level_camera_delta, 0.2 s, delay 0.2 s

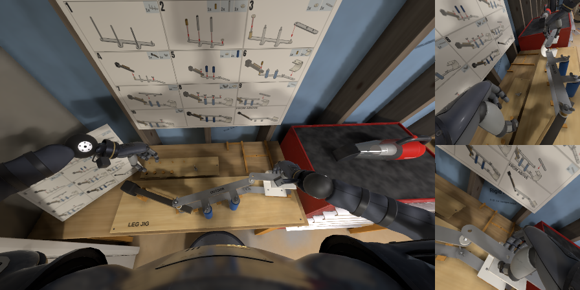R 261 599 268, -9 100 4, 0 -4 100, 29, tips 16 24 124, 21 68 126, 4 67 125, -13 67 122, -27 65 110. L -276 526 289, 21 97 -15, -67 3 -74, 26, tips 15 -18 125, 15 -75 126, 6 -44 74, -10 -41 66, -21 -39 60. Base. Camera 777, 0 80 59, 100 0 0

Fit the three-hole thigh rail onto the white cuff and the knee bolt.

R500505494499500500485t500520494i500490497m501495498r500497499l500500500 L500500501500500500501t500500500i500501500m500500499r500500499l500500500 B500500500
